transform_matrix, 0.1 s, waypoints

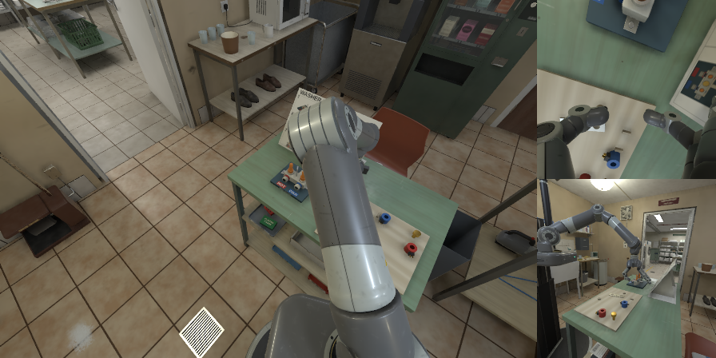R 650 31 101, 3 0 -100, 99 -16 3, 47, tips 0 -36 158, 30 123 158, 0 34 160, -30 121 160. Base. Camera 14 175 877, 61 16 -78, 25 -97 0
matrix: 0.164 0.986 0.027 0.650 0.986 -0.165 -0.001 0.031 0.004 0.027 -1.000 0.101; gripper: 0.047; thumb: 0.000 -0.036 0.158; index: 0.030 0.123 0.158; middle: 0.000 0.034 0.160; ring: -0.030 0.121 0.160
base: 0.000 0.000 0.000

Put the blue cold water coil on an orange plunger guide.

matrix: 0.160 0.987 0.024 0.637 0.987 -0.160 -0.003 -0.020 0.001 0.024 -1.000 0.097; index: 0.030 0.125 0.156; ring: -0.030 0.126 0.156
